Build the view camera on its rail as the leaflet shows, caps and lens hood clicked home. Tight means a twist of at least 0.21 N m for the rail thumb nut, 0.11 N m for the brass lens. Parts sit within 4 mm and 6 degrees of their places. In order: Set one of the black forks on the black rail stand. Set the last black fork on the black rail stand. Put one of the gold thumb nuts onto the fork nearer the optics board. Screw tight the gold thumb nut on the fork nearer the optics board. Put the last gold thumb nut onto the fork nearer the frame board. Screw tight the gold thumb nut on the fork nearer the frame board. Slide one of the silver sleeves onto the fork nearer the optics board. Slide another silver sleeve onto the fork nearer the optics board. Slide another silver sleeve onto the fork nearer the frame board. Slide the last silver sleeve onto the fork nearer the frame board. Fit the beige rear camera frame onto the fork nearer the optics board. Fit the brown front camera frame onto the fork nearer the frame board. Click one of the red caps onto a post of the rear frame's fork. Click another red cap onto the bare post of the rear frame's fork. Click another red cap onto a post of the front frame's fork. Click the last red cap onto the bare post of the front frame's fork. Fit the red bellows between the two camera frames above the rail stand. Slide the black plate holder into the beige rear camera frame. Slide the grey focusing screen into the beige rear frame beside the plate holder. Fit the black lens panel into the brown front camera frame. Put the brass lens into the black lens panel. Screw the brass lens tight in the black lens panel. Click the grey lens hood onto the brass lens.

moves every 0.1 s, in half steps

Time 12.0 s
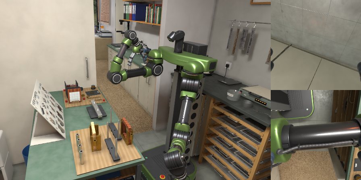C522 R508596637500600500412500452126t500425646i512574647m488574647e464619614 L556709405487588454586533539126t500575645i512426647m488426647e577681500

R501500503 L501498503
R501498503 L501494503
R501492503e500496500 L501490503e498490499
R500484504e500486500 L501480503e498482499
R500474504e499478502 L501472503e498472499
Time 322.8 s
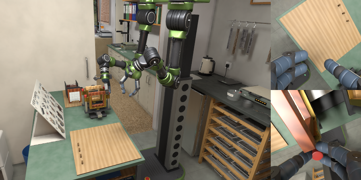C522 R456636573514599502495499600006t500487645i512508646m488512647e512601644 L493602492476597490407481532025t500522645i512479647m488479647e564602549

hold
Rt500513495i500491497m500488496
Rt500504499i500497499m500496499
Rt500499500i500501500m500501500
Rt500498500i500502500m500502500
R501496503t500498499i500503499m500504499
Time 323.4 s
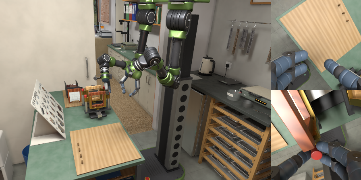C522 R456636573514599502496499600010t500484646i512510647m488513647e512601644 L493602493476597490407481532025t500522645i512479647m488479647e564602550

Rt500497499i500504499m500505499
Rt500493500i500511500m500508500
Rt500493500m500506500
Rt500497500i500507500
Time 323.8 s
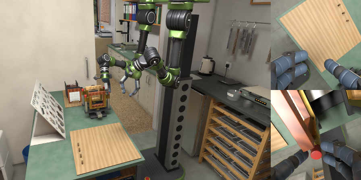C522 R455636573514599502496499600023t500478645i512518646m488520647e512601644 L493602493476597490407481532025t500522645i512479647m488479647e564602550

Ri500503500m500501500
R501496503t500501500
R499484502
R497468501
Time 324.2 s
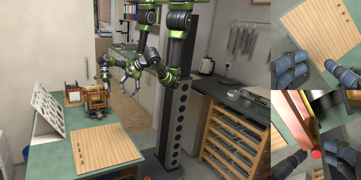C522 R455635573514599502496499600025t500478645i512521646m488521647e511601644 L493602493476597490407481532025t500522645i512479647m488479647e564602550

R488444504500504500500
R471424508502510501500
R437420518503524503500
R402432529503540503500t500495500i500505500m500505500
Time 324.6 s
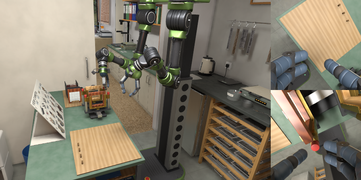C522 R452626574514599502499498600025t500478645i512521646m488521647e507600641 L493602493476597490407481532025t500522645i512479647m488479647e564602550

R372456543503552503500t500487500i500513500m500513500
R356478556505560504500t500479500i500521500m500521500
R350496567504560506500t500474500i500526500m500526500
R352508574504560506500t500472500i500528500m500528500
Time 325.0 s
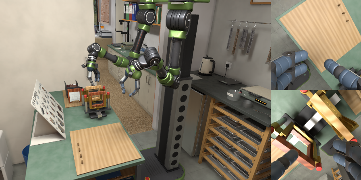C522 R427619582512599500533496594062t500459645i512539647m488539647e496597638 L493602493476597490407481532025t500522645i512479647m488479647e564602550

R357516582503560508500t500476500i500525500m500526499
R362522591503558508500t500482500i500519500m500519499
R370526598504556510500
R376530605504552510500t500495500
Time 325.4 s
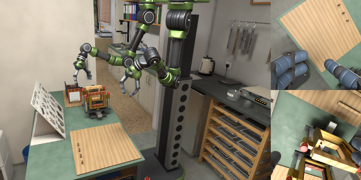C522 R403622596509600498563496578113t500434646i512565647m488565647e486593640 L493602493476597490407481532025t500522645i512479647m488479647e564602550

R381536612504552510500
R388538617504550510500
R402538614504544510500
R419536605505538509500
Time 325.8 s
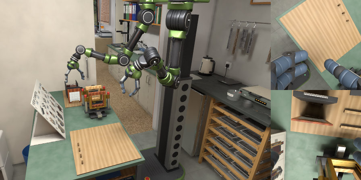C522 R385628613504600498581498558116t500432646i512566647m488566647e479590644 L493602493476597490407481532025t500522645i512479647m488479647e564602550

R442528580503528508500
R462520556502520505500
R482510529502510505500
R494504515
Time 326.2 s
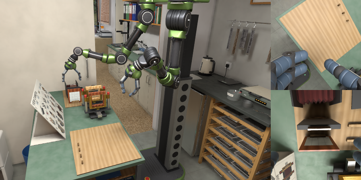C522 R374633626501600499590500544116t500432646i512566647m488566647e475589646 L493601493476597490407481532025t500522645i512479647m488479647e564602550

hold
hold
hold
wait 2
R503498497
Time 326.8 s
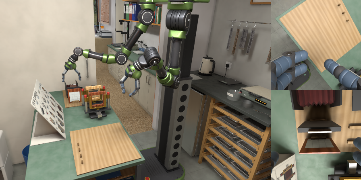C522 R374633627500600500590500544116t500432646i512566647m488566647e475589647 L493602493476597490407481532025t500522645i512479647m488479647e564602550

hold
hold
hold
hold
B500496500
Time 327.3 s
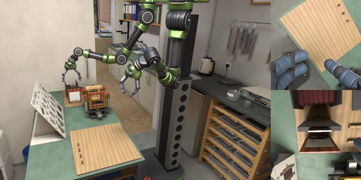C522 R374633627500600500590500544116t500432646i512566647m488566647e476589646 L493602493476597490407481532025t500522645i512479647m488479647e564602550

B500485500
B499471500
B499459500
B499452500
